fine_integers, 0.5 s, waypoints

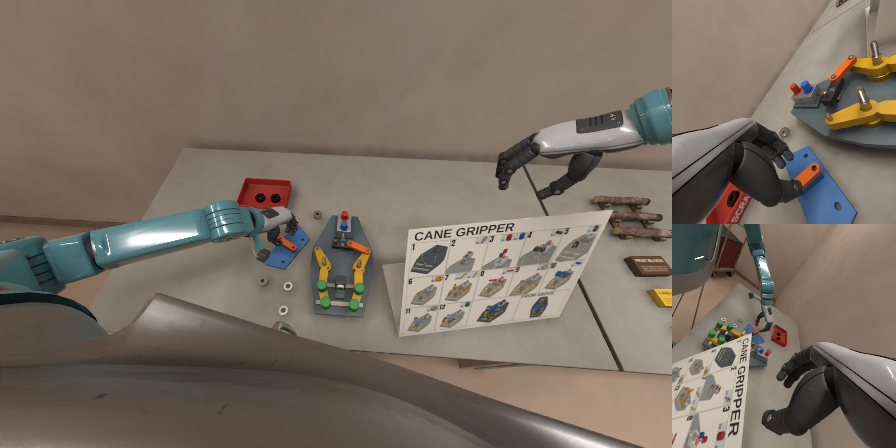R 464 -210 1112, 1 0 -100, 19 98 0, 44, tips 15 17 124, 24 76 125, 7 76 125. L 396 247 837, 0 0 -100, -95 31 -1, 28, tips 15 -26 124, 24 -68 126, 6 -68 126. Base. Head 16 57. Camera 111 19 1425, 52 15 -84, 27 -96 0
46369,-20963,111208,2980,31226,59,4369,1496,1737,12436,2372,7625,12524,677,7587,12520,39602,24737,83681,-18492,25377,-88,2754,1466,-2564,12431,2374,-6840,12576,598,-6796,12554,0,0,0,2785,10009

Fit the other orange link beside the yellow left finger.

46372,-20958,111211,2978,31225,53,4356,1534,1699,12434,2367,7604,12521,674,7657,12498,39559,24841,80067,-18501,25369,-53,2741,1478,-2539,12434,2371,-6865,12575,596,-6803,12551,1,7,0,2783,10009
